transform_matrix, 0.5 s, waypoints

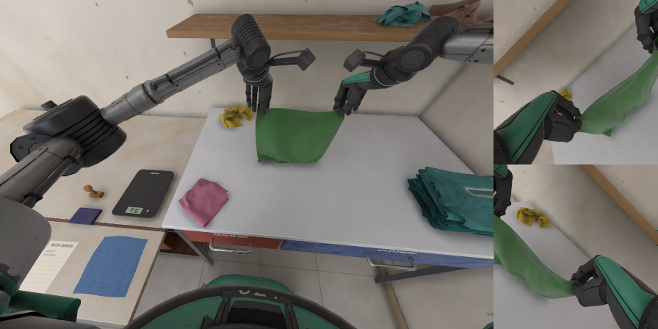R 567 -224 1078, 1 0 -100, 99 15 1, 0, tips 15 49 121, 22 56 126, 4 54 124, -12 51 122, -27 53 109. L 561 7 1077, 0 -1 -100, -99 14 -1, 0, tips 17 -47 122, 23 -59 126, 4 -53 124, -13 -50 121, -28 -52 110. Base. Head 6 46. Camera 110 8 1354, 64 7 -76, 10 -99 -1
right matrix: -0.148 0.989 0.013 0.567 0.989 0.148 0.002 -0.224 0.000 0.013 -1.000 1.078; gripper: 0.000; thumb: 0.015 0.049 0.121; index: 0.022 0.056 0.126; middle: 0.004 0.054 0.124; ring: -0.012 0.051 0.122; little: -0.027 0.053 0.109
left matrix: -0.135 -0.991 0.004 0.561 -0.991 0.135 -0.008 0.007 0.008 -0.005 -1.000 1.077; gripper: 0.000; thumb: 0.017 -0.047 0.122; index: 0.023 -0.059 0.126; middle: 0.004 -0.053 0.124; ring: -0.013 -0.050 0.121; little: -0.028 -0.052 0.110
base: 0.000 0.000 0.000
head: 0.101 0.799

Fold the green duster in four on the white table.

right matrix: -0.149 0.989 0.010 0.494 0.989 0.149 0.003 -0.225 0.001 0.010 -1.000 1.016; thumb: 0.019 0.068 0.110; index: 0.020 0.039 0.118; middle: 0.004 0.049 0.121
left matrix: -0.135 -0.991 -0.006 0.488 -0.991 0.135 -0.010 0.006 0.010 0.005 -1.000 1.017; thumb: 0.019 -0.069 0.111; index: 0.020 -0.039 0.118; middle: 0.004 -0.047 0.121; ring: -0.013 -0.051 0.121; little: -0.028 -0.053 0.110
